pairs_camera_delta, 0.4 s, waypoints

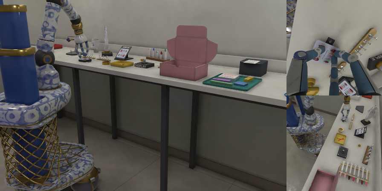R -427 -297 1964, 13 89 45, 60 -43 68, 19, tips 0 -36 147, 8 4 147, -7 4 147. Base. Camera 1153, -1 -95 -30

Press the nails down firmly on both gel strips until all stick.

position x=+4 y=+2 z=+5 rotation rx=-0.7 ry=-0.2 rz=+0.6 grip=-1 thumb thumb_x=+0 thumb_y=+0 thumb_z=+0 index index_x=+0 index_y=+0 index_z=+0 middle middle_x=+1 middle_y=+0 middle_z=+0
